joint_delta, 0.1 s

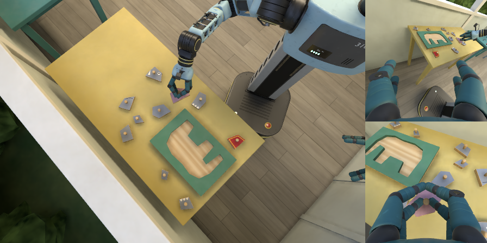R joints -40 28 47 129 61 -66 73, 369 -457 107, 68 5 -74, 7 -100 0, 0, tips 19 -6 128, 19 5 127, -19 12 130, -19 -12 130. L joints -7 48 18 134 -85 74 -103, 405 187 248, 37 -77 -52, -77 -57 30, 112, tips 19 66 131, 19 -66 131, -19 -66 131, -19 66 131. Torso joints 680. Base. Camera 656 -310 976, -20 -9 -97, -38 92 -1

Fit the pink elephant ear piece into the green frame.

R520522479497490494519500t500511495i500484491m500476487r500524487 L500500500500500500500500 B500500500
